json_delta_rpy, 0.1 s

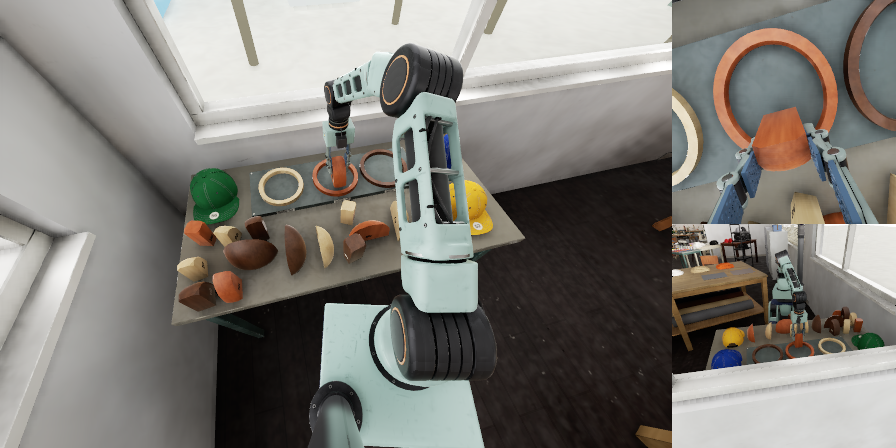R 636 153 117, 0 0 -100, 27 -96 0, 49. Base. Camera -11 138 732, 53 2 -85, 4 -100 0

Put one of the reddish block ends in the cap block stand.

{"arm": {"position": {"x": -0.2, "y": 0.6, "z": -2.3}, "grip": 0.25}}
